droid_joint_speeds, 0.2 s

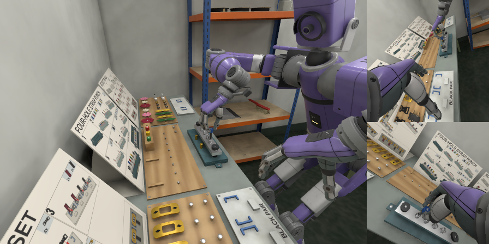R joints 128 41 -97 133 -125 87 -86, 456 -71 114, 0 0 -100, 100 1 0, 11, tips 15 33 124, 24 59 126, 6 59 126, -11 43 56. L joints 14 86 35 117 112 -73 -28, 411 315 186, 0 -1 -100, -59 81 -1, 96, tips 15 12 123, 21 -106 124, 4 -106 125, -13 -107 122. Torso joints 351. Base. Camera 696 554 478, -18 -88 -45, -98 21 -3

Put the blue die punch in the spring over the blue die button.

[-0.14, -0.01, -0.10, -0.01, -0.22, -0.05, 0.05, 1.00, 0.000, 0.000, 0.000, 0.000, 0.000, 0.000, 0.000, 0.000, 0.000, 0.000, 0.000, 0.000, 0.00, 0.00, 0.00, 0.00, 0.00, 0.00, 0.00, 0.00, 0.000, 0.000, 0.000, 0.000, 0.000, 0.000, 0.000, 0.000, 0.000, 0.000, 0.000, 0.000, 0.000, 0.000, 0.000, 0.00]
